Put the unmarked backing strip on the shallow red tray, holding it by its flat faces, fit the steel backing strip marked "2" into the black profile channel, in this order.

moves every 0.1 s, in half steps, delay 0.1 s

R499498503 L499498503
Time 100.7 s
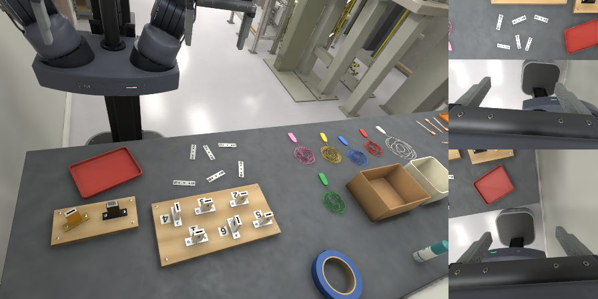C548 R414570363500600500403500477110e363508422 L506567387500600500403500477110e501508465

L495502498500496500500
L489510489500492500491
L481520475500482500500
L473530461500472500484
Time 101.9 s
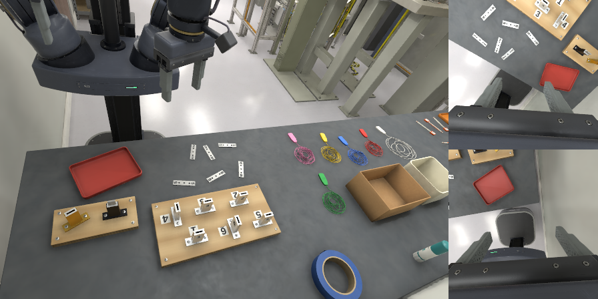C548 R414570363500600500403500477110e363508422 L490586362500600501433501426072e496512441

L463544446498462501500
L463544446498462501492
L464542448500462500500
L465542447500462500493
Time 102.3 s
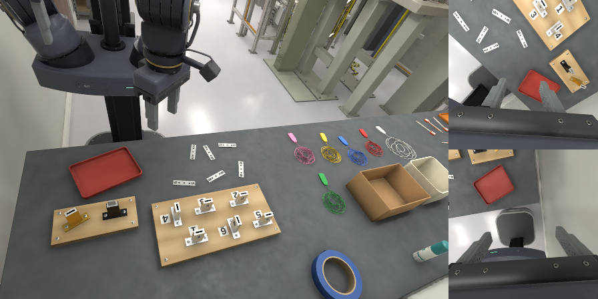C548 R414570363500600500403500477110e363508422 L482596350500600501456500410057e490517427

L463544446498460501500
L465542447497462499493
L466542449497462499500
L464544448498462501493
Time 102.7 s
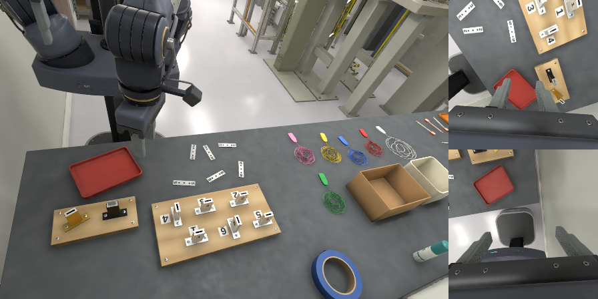C548 R414570363500600500403500477110e363508422 L475606338500600500485500401043e483525415

L465542447500462500500
L463544446500462500493
L464542450498464501500
L467540451498464501497
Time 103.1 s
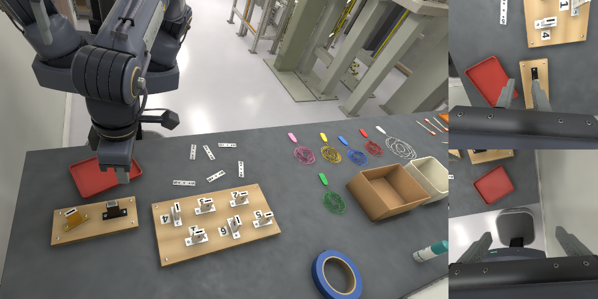C548 R414570363500600500403500477110e363508422 L467615326500600501513501401029e475537403

L473532459498470501500
R501500502 L482522473497480499500
L492512486497488499500
L496504495500496500500
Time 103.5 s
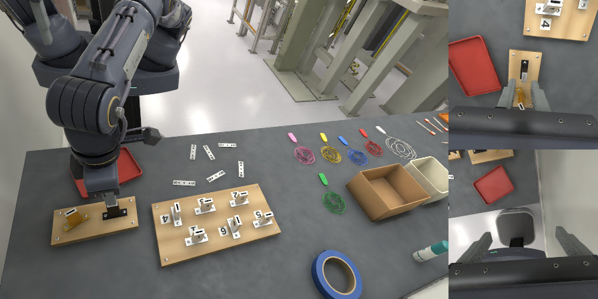C548 R414570363500600500403500477110e363508422 L462622318500600500532500405026e470549396

hold
hold
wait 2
L502498504
L502496506
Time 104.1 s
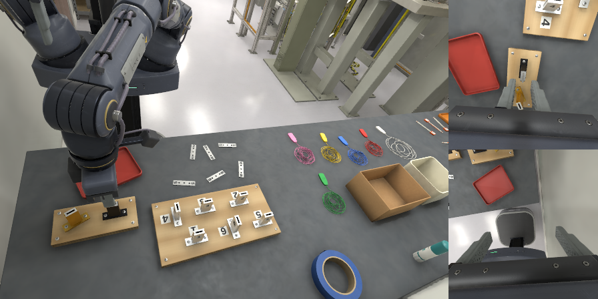C548 R414570363500600500403500477110e363508422 L462622318500600500533500406026e469551395

hold
hold
L499500503498500501497
L501508502
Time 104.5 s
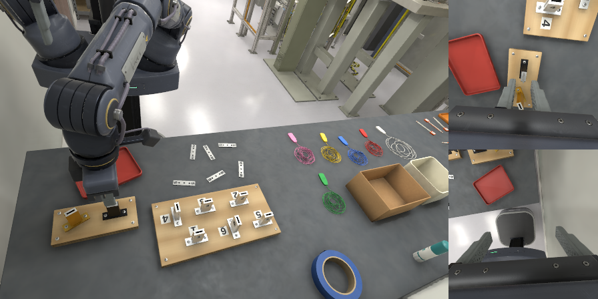C548 R414570363500600500403500477110e363508422 L462622318500600500533500406026e469550395

L501518502
L503528503500502500497
L501530502
L501524502
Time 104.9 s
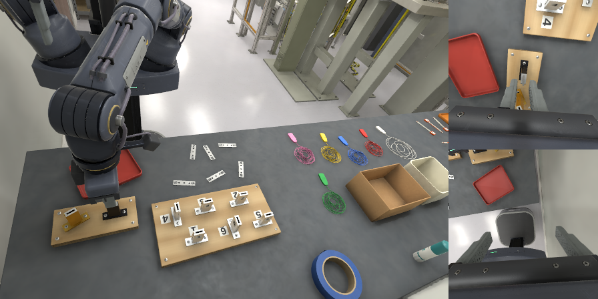C548 R414570363500600500403500477110e363508422 L462626318500600500532500405020e470551395

L501516502
L501508502
hold
hold
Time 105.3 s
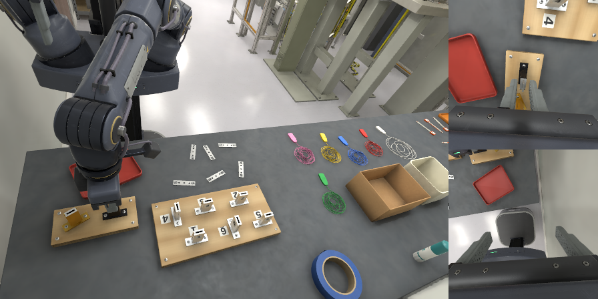C548 R414570363500600500403500477110e363508422 L462630318500600500532500405020e470552394

L500496504500500500480
hold
L501498502
hold
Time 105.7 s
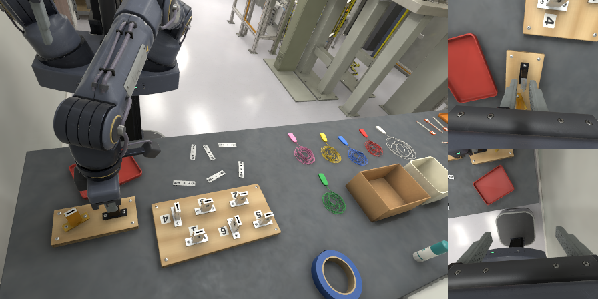C548 R414570363500600500403500477110e363508422 L462630318500600500532500405020e470552394

hold
hold
hold
hold
L501488502
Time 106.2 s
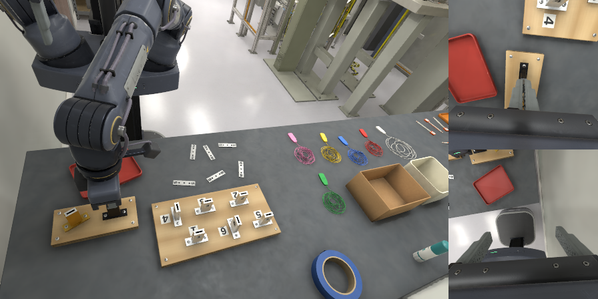C548 R414570363500600500403500477110e363508422 L462630318500600500532500405002e470552394

L501478502
L499460503
L500446504
L500440504
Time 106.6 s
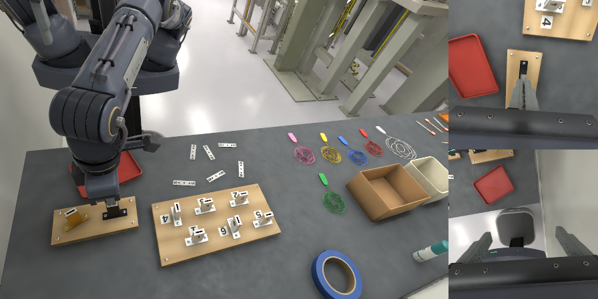C548 R414570363500600500403500477110e363508422 L462624318500600500532500405002e470551395

L499446507497502499500
L496462517489508500500
L493482525480512499500
L490500534476516499500
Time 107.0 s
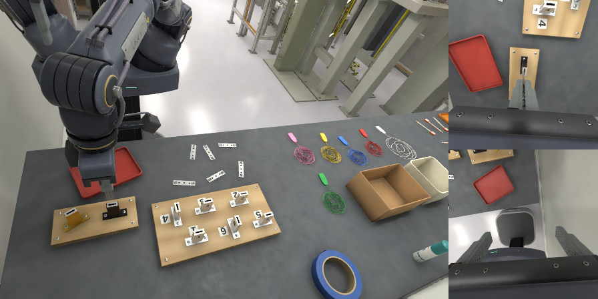C548 R414570363500600500403500477110e363508422 L461615320500600494529495404002e470544399

L486510540471520499500
L487516542470520500500
L485516543468520500500
L485516543468520500500
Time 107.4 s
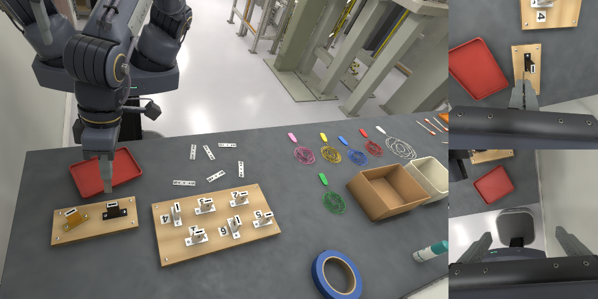C548 R414570363500600500403500477110e363508422 L458617328498596473515474405002e472527411

L485516543470520500500
L485516543470520500500
L483514542470520500500
L483514542470520500500
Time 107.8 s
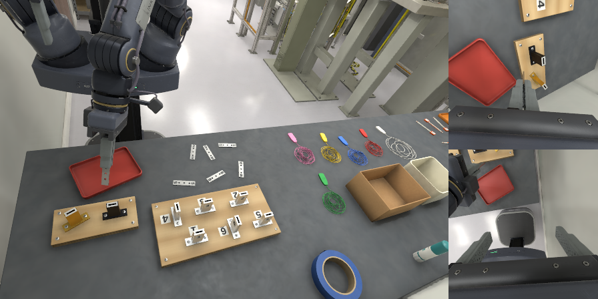C548 R414570363500600500403500477110e363508422 L455621336493588452501452412002e473519422

L483514544470520501500
L483516544470520501500
L483516542470520500500
L483518537471518499500e452508494
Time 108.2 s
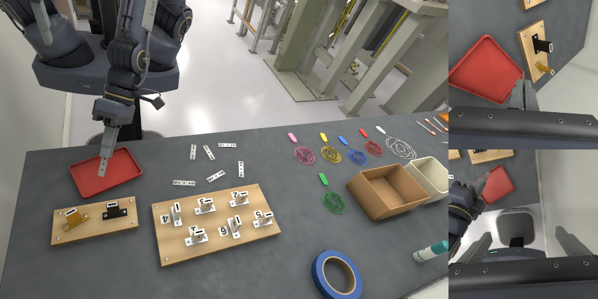C548 R414570363500600500403500477110e363508422 L451625346485575436488434426002e469516427

L487524531477514501500e456518481
L491536521485510500500e463528468
L496542510492506501500e471534460
L500538504e481530464
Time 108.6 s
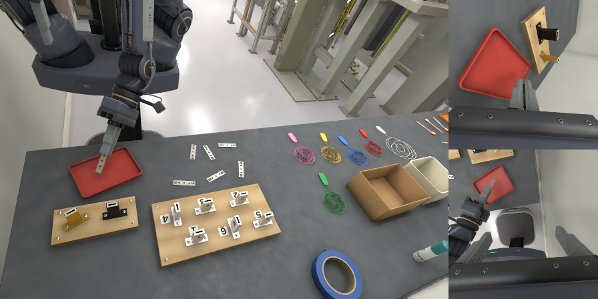C548 R414570363500600500403500477110e363508422 L449631351479565427482424438002e459519423

L502532504e486526471
L501520502e491516482
L501510502e495510489
L501504502e500504496
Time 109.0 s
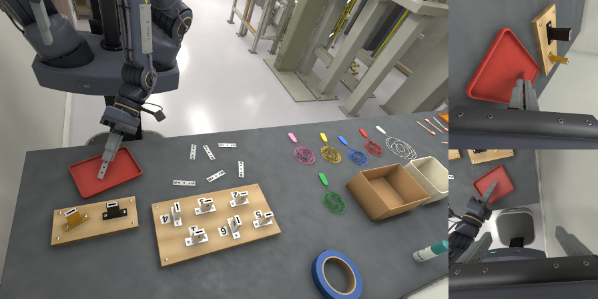C548 R414570363500600500403500477110e363508422 L449637351478564427482423438002e456524417

Le501502497
hold
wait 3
L499498503499500498540
L499498503499500498540
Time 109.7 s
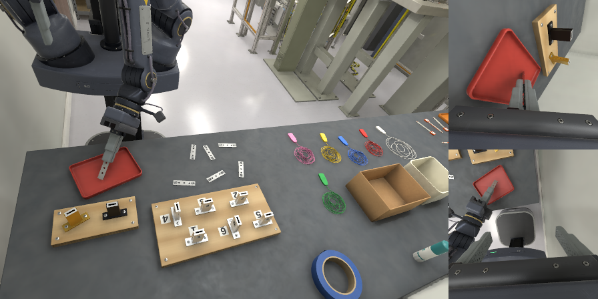C548 R414570363500600500403500477110e363508422 L449638351478564427482423438002e456525417

L501498502500500500540
L501500502500500500540
L501500502500500500540
L501498502500500500535
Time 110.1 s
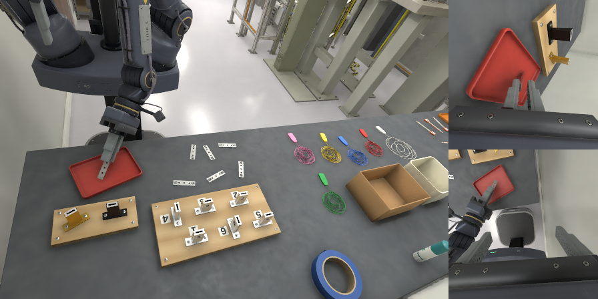C548 R414570363500600500403500477110e363508422 L449638351478564427481423438021e455525417

hold
hold
hold
hold
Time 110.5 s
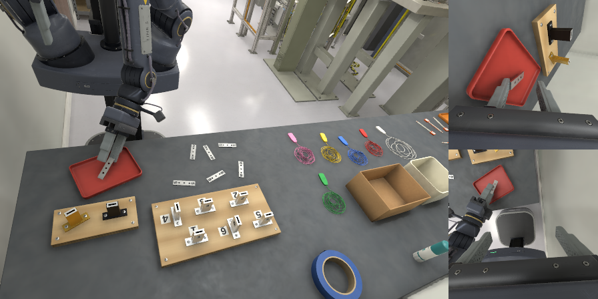C548 R414570363500600500403500477110e363508422 L449638351478564427481424438053e455525417

L502498504
L502498510
L504496516
L506494519
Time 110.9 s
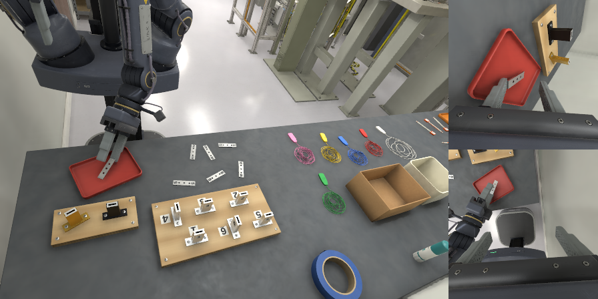C548 R414570363500600500403500477110e363508422 L449638352478565427481424438056e456525417

L506478521
L507452523
L506438521
L506440519
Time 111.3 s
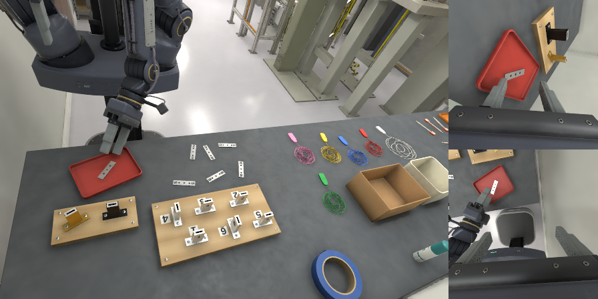C548 R414570363500600500403500477110e363508422 L450633356478564427481423438056e458520422

L503460514
hold
hold
hold
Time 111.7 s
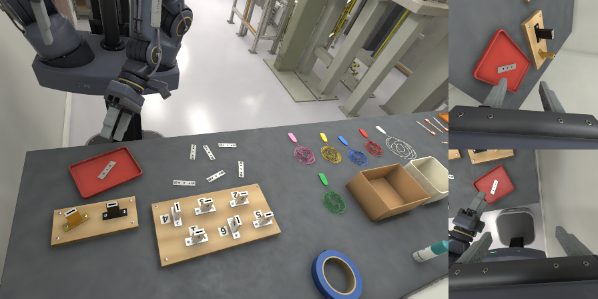C548 R414570363500600500403500477110e363508422 L451624359478564427481424438056e464513431

hold
hold
L506498504500496504500
L511500506499492509497
L522504511501486517500
